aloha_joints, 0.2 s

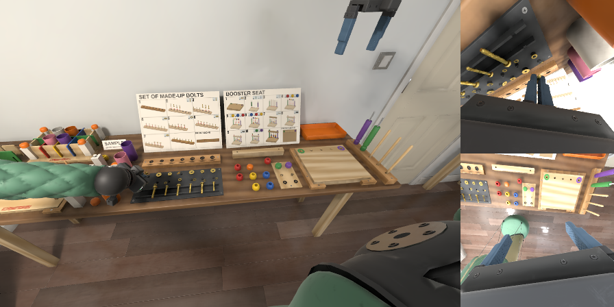R joints 20 119 0 116 124 -97 23, 490 -557 524, 0 0 -100, 0 -100 0, 110. L joints 104 40 -129 126 -154 53 54, 721 101 75, 68 -22 -71, 69 52 50, 5. Torso joints 679. Base. Camera 137 -37 620, 69 -30 -66, -40 -92 0
[1.815, 0.703, -2.253, 2.194, -2.689, 0.927, 0.938, 0.04, 0.357, 2.071, 0.001, 2.026, 2.165, -1.685, 0.399, 1.00, 0.679, 0.000, 0.000, 0.000]

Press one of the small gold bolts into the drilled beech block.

[1.944, 0.590, -2.387, 2.152, -2.678, 0.845, 0.616, 0.00, 0.358, 2.073, 0.003, 2.026, 2.168, -1.686, 0.400, 1.00, 0.677, 0.000, 0.000, 0.000]
